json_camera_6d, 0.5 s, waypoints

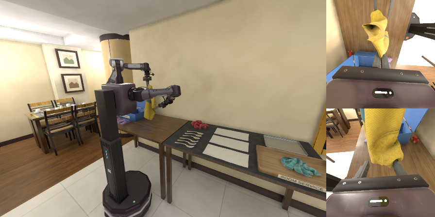R -71 -16 1534, -72 36 60, 55 -24 80, 67. L -192 -275 1542, 2 97 26, -55 23 -80, 2. Base. Camera 656, -3 -96 -26
{"right": {"position": [-0.071, -0.016, 1.534], "rotation": [-0.434, -0.900, 0.030, 0.548, -0.237, 0.802], "gripper": 0.067}, "left": {"position": [-0.192, -0.275, 1.542], "rotation": [0.833, 0.126, -0.539, -0.553, 0.228, -0.802], "gripper": 0.002}, "base": [0.000, 0.000, 0.000]}

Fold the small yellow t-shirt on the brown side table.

{"right": {"position": [-0.049, -0.054, 1.507], "rotation": [-0.413, -0.911, 0.018, 0.548, -0.233, 0.803], "gripper": 0.080}, "left": {"position": [-0.192, -0.276, 1.541], "rotation": [0.834, 0.126, -0.537, -0.551, 0.229, -0.802], "gripper": 0.000}, "base": [0.000, 0.000, 0.000]}
